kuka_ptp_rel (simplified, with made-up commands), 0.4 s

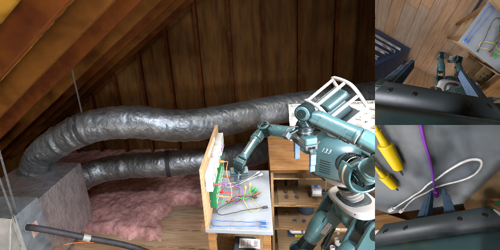R joints 85 63 -109 101 60 -93 -37, 416 -449 19, -6 -56 -83, 99 -14 2, 22. L joints 160 48 -118 98 -43 110 -132, 331 250 448, 0 0 -100, 0 -100 0, 110. Torso joints 378. Base. Camera 886 1316 1038, -10 -94 -32, -98 14 -11

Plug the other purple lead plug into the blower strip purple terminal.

R: PTP_REL {A1 -0.02, A2 3.49, A3 2.25, A4 -0.55, A5 4.55, A6 4.69, A7 -5.00}
